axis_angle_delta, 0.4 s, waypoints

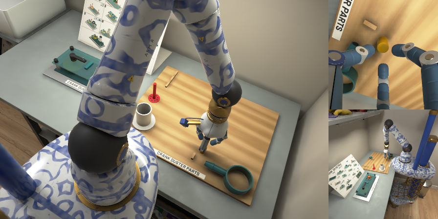R 354 -166 74, 0 0 -100, 100 3 0, 30, tips 0 -23 146, 20 12 146, -19 11 146. Base. Camera -104 -200 785, 56 24 -79, 48 -87 7

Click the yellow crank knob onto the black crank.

position: 0.0 0.0 -3.5; rotation: -0.79 -0.59 0.19 0.2; gripper: 3.0; thumb: 0.0 0.0 0.0; index: 0.0 -0.1 0.0; middle: 0.0 0.0 0.0
base: 0.0 0.0 0.0
